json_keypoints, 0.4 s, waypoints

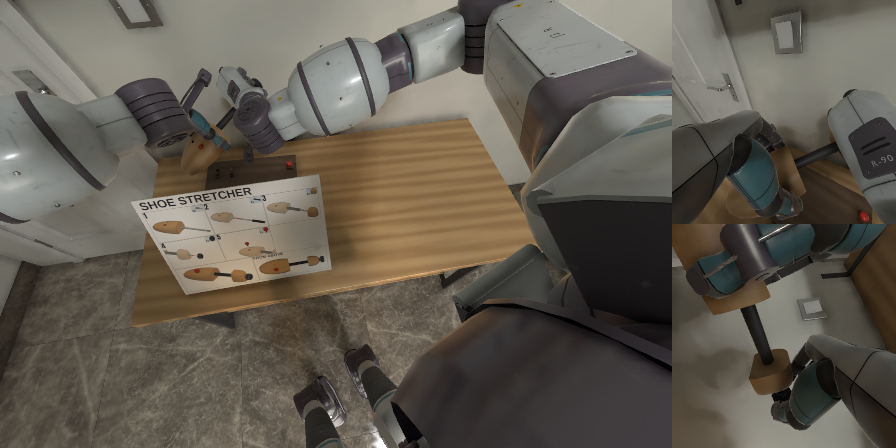R 792 -172 303, 65 -57 -49, 76 47 46, 15, tips 23 34 153, 23 82 155, 9 56 78. L 718 -10 269, 17 -36 -92, -91 -42 -1, 73, tips 22 -10 154, 30 -102 155, 5 -104 155. Base. Camera 129 -32 748, 39 -23 -89, -51 -86 0
{"right": {"points": [713.6, -103.2, 362.2, 778.8, -180.4, 295.2, 805.3, -163.9, 311.2], "thumb": [23.4, 33.6, 153.5], "index": [23.0, 82.2, 154.9], "middle": [8.7, 55.9, 78.5]}, "left": {"points": [697.4, 32.7, 379.0, 676.2, -30.2, 268.7, 760.3, 9.2, 269.2], "thumb": [21.7, -9.7, 153.5], "index": [30.2, -101.5, 154.7], "middle": [4.9, -104.3, 154.6]}, "base": [0.0, 0.0, 0.000]}

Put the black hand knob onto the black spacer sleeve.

{"right": {"points": [712.6, -101.0, 362.4, 783.8, -174.1, 298.6, 798.9, -164.7, 307.7], "thumb": [24.1, 44.3, 151.2], "index": [24.5, 71.7, 152.6], "middle": [8.7, 55.9, 78.6]}, "left": {"points": [697.0, 31.8, 381.7, 682.0, -27.1, 271.0, 753.5, 6.4, 271.6], "thumb": [25.4, -49.9, 147.3], "index": [29.9, -76.5, 150.8], "middle": [5.3, -89.0, 151.5]}}
